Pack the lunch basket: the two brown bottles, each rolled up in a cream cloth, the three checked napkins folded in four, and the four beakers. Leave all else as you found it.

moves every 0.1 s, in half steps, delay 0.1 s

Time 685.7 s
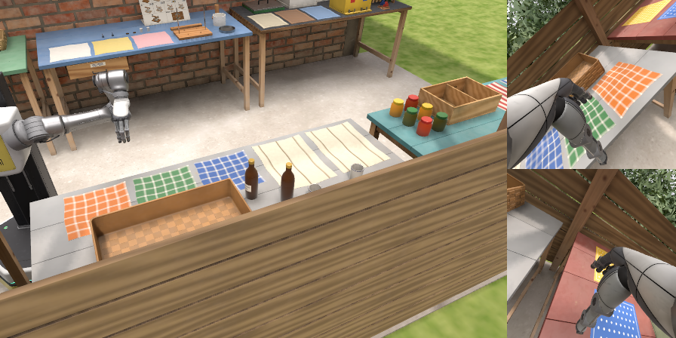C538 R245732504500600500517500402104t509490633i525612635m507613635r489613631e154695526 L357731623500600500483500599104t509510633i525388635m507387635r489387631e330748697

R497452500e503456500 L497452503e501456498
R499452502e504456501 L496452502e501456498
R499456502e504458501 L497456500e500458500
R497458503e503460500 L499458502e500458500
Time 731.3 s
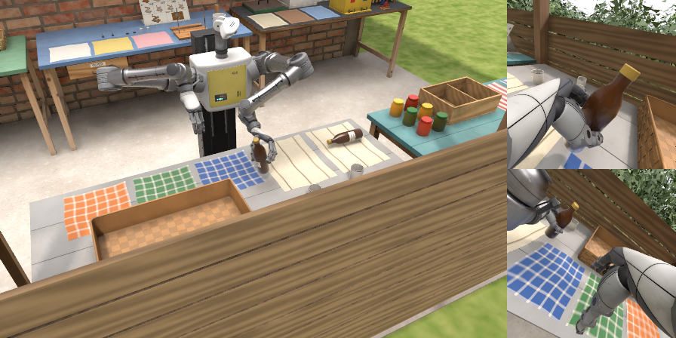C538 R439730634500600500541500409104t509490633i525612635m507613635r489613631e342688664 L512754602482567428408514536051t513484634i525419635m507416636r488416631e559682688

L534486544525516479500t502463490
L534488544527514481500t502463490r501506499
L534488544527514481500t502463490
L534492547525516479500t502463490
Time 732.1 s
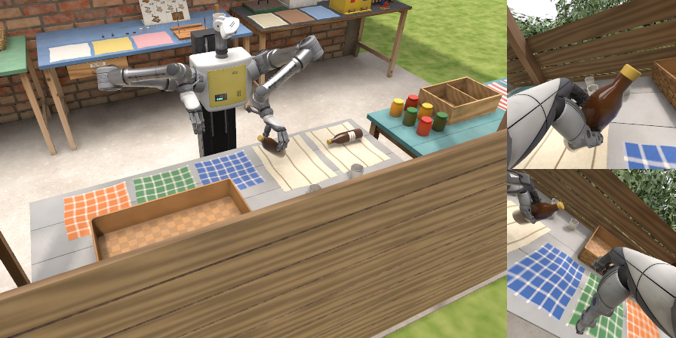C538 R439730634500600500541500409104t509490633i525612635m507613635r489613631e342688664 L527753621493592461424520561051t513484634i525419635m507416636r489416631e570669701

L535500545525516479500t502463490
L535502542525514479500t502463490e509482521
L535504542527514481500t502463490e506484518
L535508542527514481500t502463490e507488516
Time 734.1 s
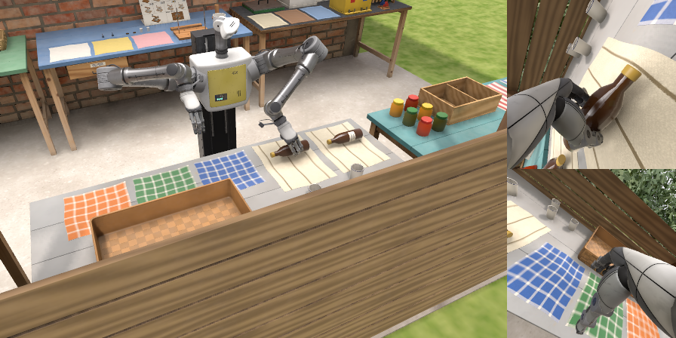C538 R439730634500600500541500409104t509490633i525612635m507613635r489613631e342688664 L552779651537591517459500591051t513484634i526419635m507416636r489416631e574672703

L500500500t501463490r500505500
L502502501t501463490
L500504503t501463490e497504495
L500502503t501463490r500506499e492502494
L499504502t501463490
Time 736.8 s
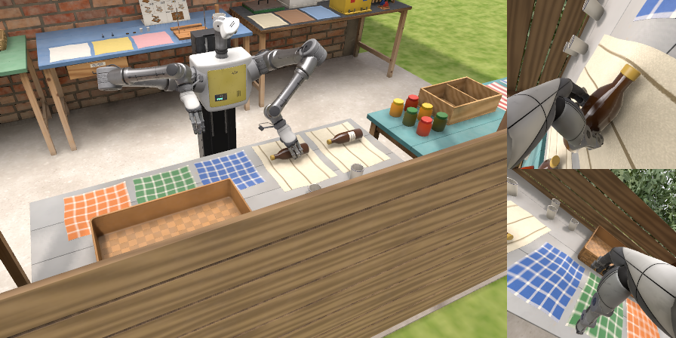C538 R439730634500600500541500409104t509490633i525612635m507613635r489613631e342689664 L552784651537591517459500591056t512487634i526416636m507413636r489414632e573675700

Lt499507500i500492500m500492500r500492500
L502498501t499507500i499490500m499491500r500490500
Lt499507500i499490500m499491500r500490500
Lt499507500i499490500m500490500r500489500
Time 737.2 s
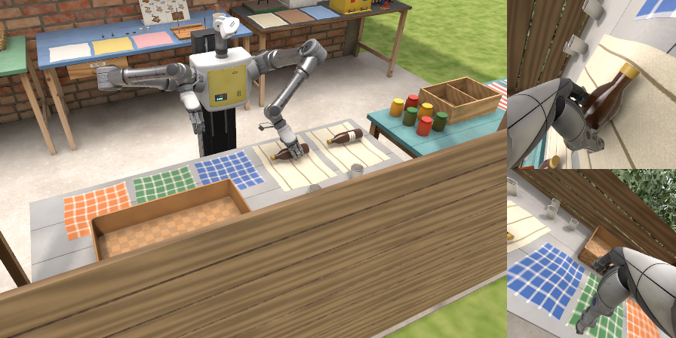C538 R439730634500600500541500409104t509490633i525612635m507613635r489613631e342689664 L552784651537591517459500591074t511494634i525405636m506403636r489403632e573675700

Lt499506500i500492500
Lm500497499r500497500
hold
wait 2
L493476499
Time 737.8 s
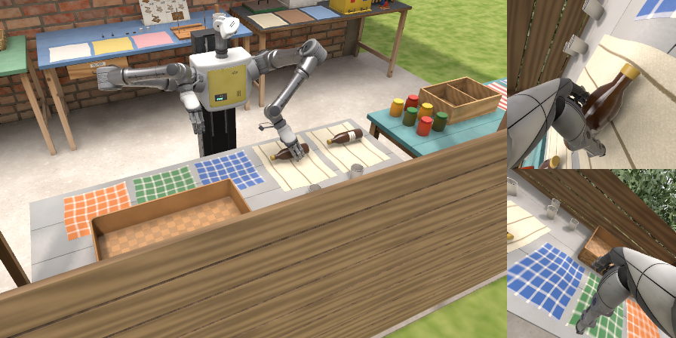C538 R439730634500600500541500409104t509490633i525612635m507613635r489613631e342689664 L552784651537591517459500591087t510500634i525397636m506397635r489396632e573675700

L485452496
L475424492
L470410493500500503500
L467408501497500510500
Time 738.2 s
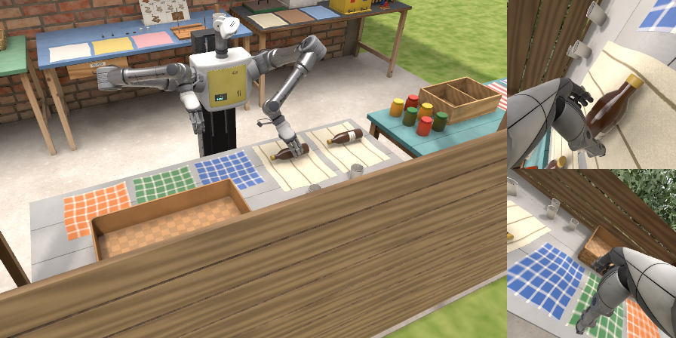C538 R439730634500600500541500409104t509490633i525612635m507613635r489613631e342688664 L549773650537591516459500591087t510500634i525397636m506397635r489396632e572667704

L470420514490500521500
L477442528487500528500
L482462534486500532500
L485476537486500532500
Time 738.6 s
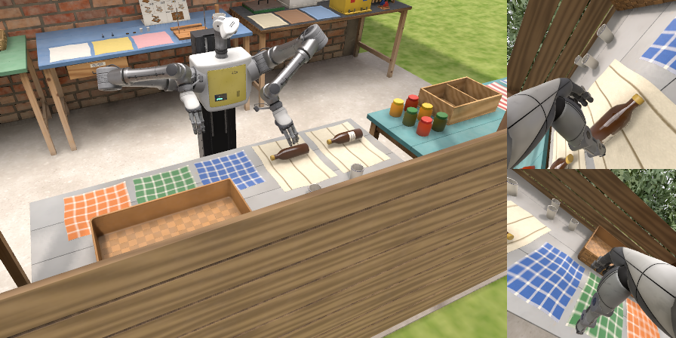C538 R439730634500600500541500409104t509490633i525612635m507613635r489613631e342689664 L542759652523597510459500591087t510500634i525397636m506397635r489396632e579661717

L487484537486500532500e551504561
L491492532490500528500
L493496523493500520500
L497498513
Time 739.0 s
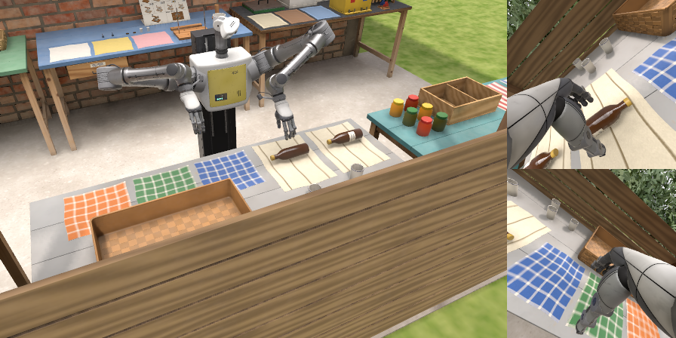C538 R439730634500600500541500409104t509490633i525612635m507613635r489613631e342688664 L539756659503600501459500591087t510500634i525397636m506397635r489396632e588662727

hold
hold
hold
hold
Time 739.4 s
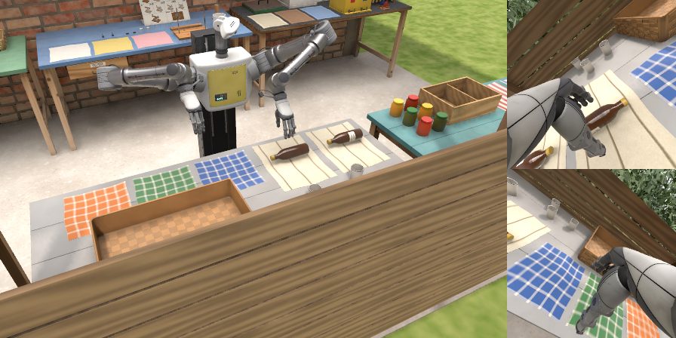C538 R439730634500600500541500409104t509490633i525612635m507613635r489613631e342688664 L538756659500600500459500591087t510500634i525397636m506397635r489396632e588662728

hold
L502500501
L502502501
hold
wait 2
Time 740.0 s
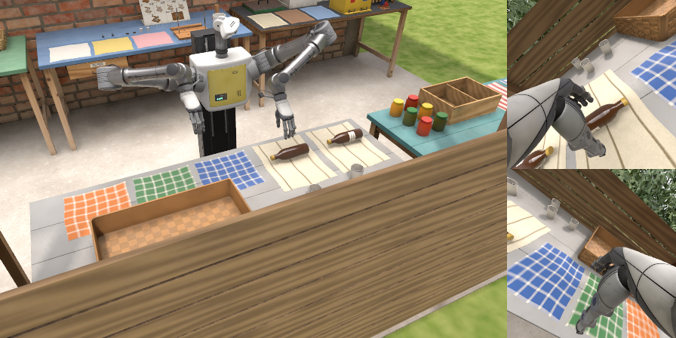C538 R439730634500600500541500409104t509490633i525612635m507613635r489613631e342688664 L538757659500600500459500591087t510500634i525397636m506397635r489396632e588662728

B499504500
B497515500
B494531500
B490545500
B488554500
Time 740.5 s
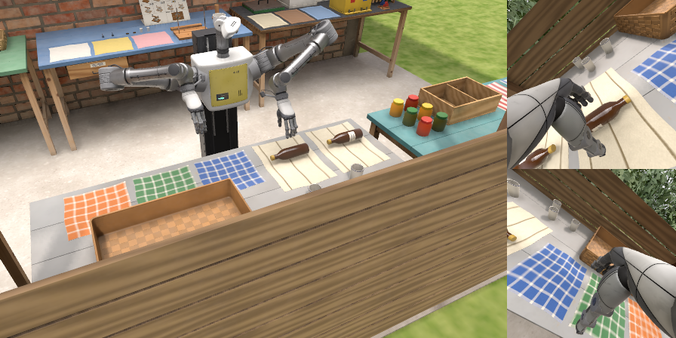C538 R445731638501600500541500409104t509490633i525612635m507613635r489613631e351688670 L544756663501600501459500591087t510500634i525397636m506397635r489396632e598663735

B488557500
B489553500
B491543500
B494529500
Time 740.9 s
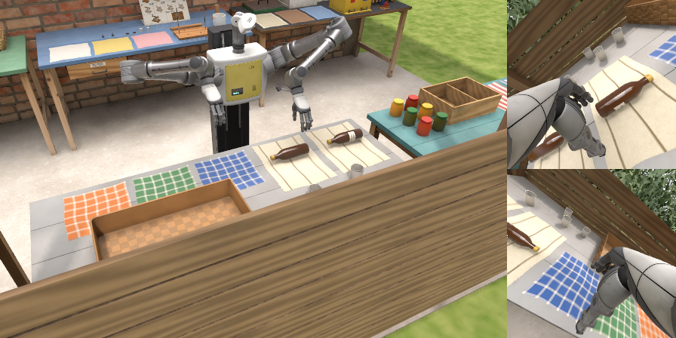C538 R465730653500600500541500409104t509490633i525612635m507613635r489613631e369688683 L564757678500600500459500591087t510500634i525397636m506397635r489396632e615662747

B497514500
hold
hold
hold
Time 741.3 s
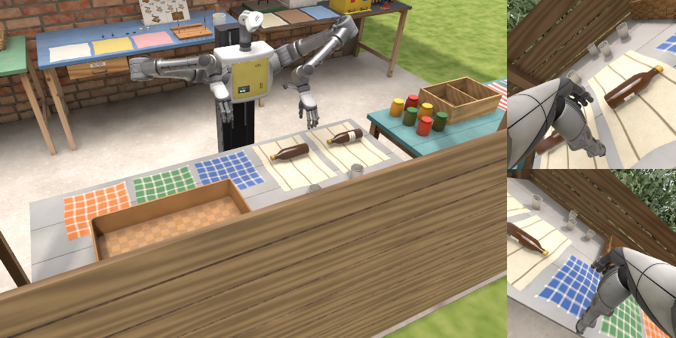C538 R469730655500600500541500409104t509490633i525612635m507613635r489613631e371688685 L568757681500600500459500591087t510500634i525397636m506397635r489396632e618662749

hold
hold
R516504509t500503501i500497501m500497500r500497500 L499504507t500499499i500502499m500504500r500502500
R531512510t501507501i500493501m500493500r500493500 L494510510t501495500i500506500m500507501r500506500
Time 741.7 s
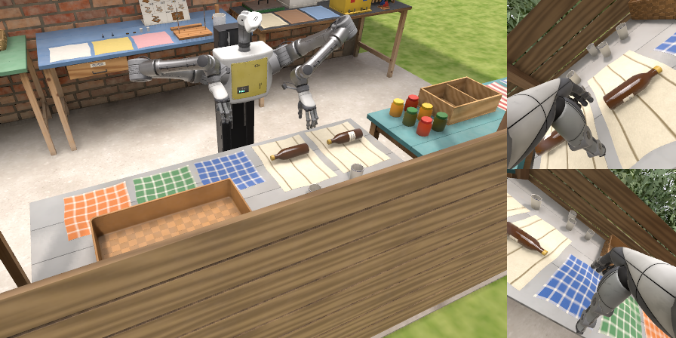C538 R469730655500600500541500409104t509490633i525612635m507613635r489613631e372689684 L568757681500600500459500591087t510500634i525397636m506397635r489396632e618663749

R548522514t501509500i500490500m500490500r500490500 L491516514t501492500i500508500m500510500r500509500
R560528516t502510500i500490499m500489500r500490500 L490520515t502490500i500510500m500511500r500510500
R564534520t502509500i500491499m500489500r500490500 L489522517t502490500i500511500m500511500r500510500
R564536520t502510500i500491500m500490500r500490500 L487522518t502490500i500510500m500505500r500510500
